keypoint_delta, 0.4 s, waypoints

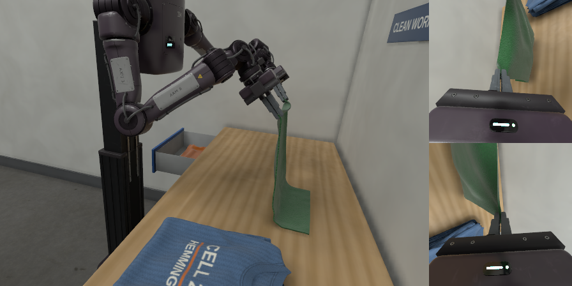R 201 183 754, 64 74 -20, 71 -67 -22, 2. L 283 182 1010, 39 62 -67, -71 67 21, 2. Base. Camera 1372, 2 36 93, 100 -7 0

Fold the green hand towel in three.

R461538512492506502487514503 L460538513494505502489512504 B500500500
